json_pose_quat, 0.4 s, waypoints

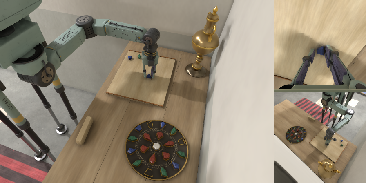R 590 393 37, 0 0 -100, 84 55 0, 32. Base. Camera 862 -341 794, -28 59 -76, 90 43 0
{"arm": {"position": [0.590, 0.393, 0.037], "rotation": [0.001, 0.476, 0.879, 0.000], "gripper": 0.032}, "base": [0.000, 0.000, 0.000]}

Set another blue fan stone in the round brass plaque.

{"arm": {"position": [0.589, 0.393, 0.035], "gripper": 0.000}}
